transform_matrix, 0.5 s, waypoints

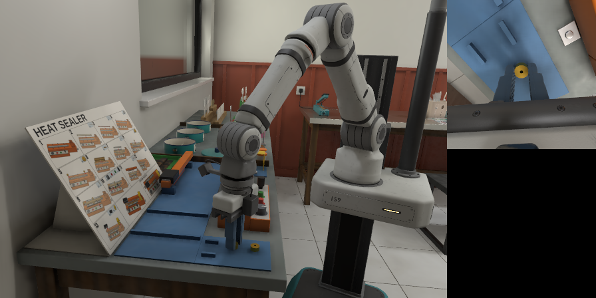R 593 -197 824, 0 0 -100, -99 11 0, 18. Base. Camera 1154 49 1201, -86 -43 -27, -45 89 3
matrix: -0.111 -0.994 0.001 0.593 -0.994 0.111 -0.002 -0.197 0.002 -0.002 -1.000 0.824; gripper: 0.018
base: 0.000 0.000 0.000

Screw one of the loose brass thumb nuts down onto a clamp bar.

matrix: 0.223 -0.975 0.004 0.539 -0.975 -0.223 0.001 -0.302 0.000 -0.004 -1.000 0.871; gripper: 0.001
